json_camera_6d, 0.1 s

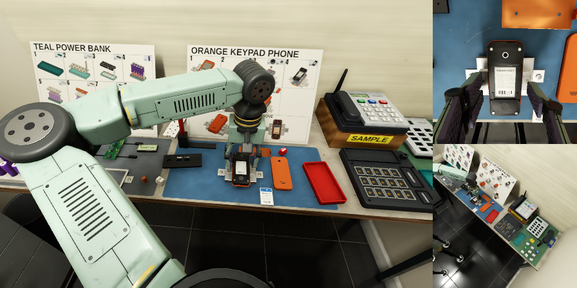R 72 48 598, 0 70 71, 100 6 -6, 60. Base. Head 4 45. Camera 1320, 0 -70 -71
{"arm": {"position": [0.072, 0.048, 0.598], "rotation": [0.081, -0.711, 0.699, 0.997, 0.056, -0.059], "gripper": 0.060}, "base": [0.000, 0.000, 0.000], "head": [0.065, 0.789]}

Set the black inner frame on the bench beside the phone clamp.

{"arm": {"position": [0.072, 0.051, 0.600], "rotation": [0.081, -0.711, 0.699, 0.997, 0.056, -0.059], "gripper": 0.060}, "base": [0.000, 0.000, 0.000], "head": [0.062, 0.789]}
